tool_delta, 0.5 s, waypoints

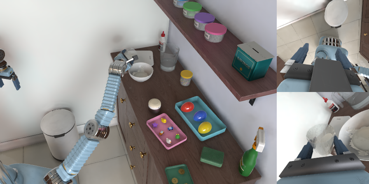R -54 864 1220, 21 29 93, 62 70 -36, 67. L -722 966 1067, 0 100 0, 98 0 -20, 94. Camera 1804, 1 69 73, 100 -1 0

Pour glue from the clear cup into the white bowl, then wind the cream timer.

R502500499494500489492 L500500500500500500500
